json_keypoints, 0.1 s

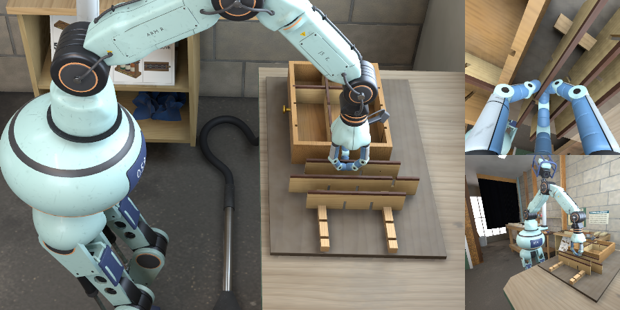R 565 61 867, 1 0 -100, 13 -99 0, 0, tips 0 -11 145, 6 5 143, -4 5 144. Base. Camera 463 -1211 2189, -9 69 -72, 99 15 2
{"arm": {"points": [563.8, 61.5, 987.3, 563.2, 71.2, 867.3, 565.9, 51.0, 867.4], "thumb": [0.0, -10.9, 145.0], "index": [6.1, 4.9, 143.0], "middle": [-3.6, 4.7, 144.1]}, "base": [0.0, 0.0, 0.000]}

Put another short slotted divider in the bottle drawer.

{"arm": {"points": [563.8, 61.4, 999.3, 560.9, 88.2, 879.2, 568.1, 34.0, 879.5], "thumb": [0.0, 17.1, 125.0], "index": [-23.8, -13.4, 113.6], "middle": [27.3, -15.4, 111.1]}}
